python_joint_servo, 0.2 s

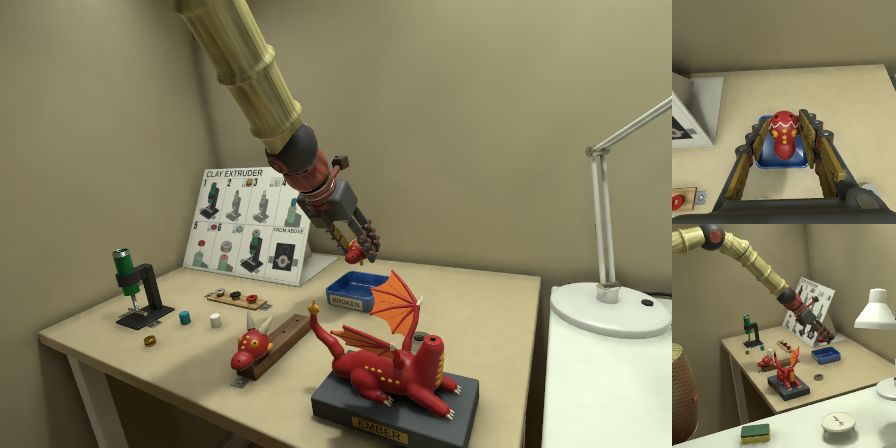R joints -30 31 46 64 110 -8 78, 745 367 113, 57 18 -80, 33 -94 3, 49. Torso joints 253. Camera 276 -184 371, 58 77 -27, 77 -62 -11
arm.servo_j([-0.518, 0.544, 0.797, 1.121, 1.912, -0.137, 1.356])
arm.gripper.move(0.049)
torso.move(0.253)

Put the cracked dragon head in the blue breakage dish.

arm.servo_j([-0.530, 0.550, 0.868, 1.038, 1.887, -0.167, 1.413])
arm.gripper.move(0.040)
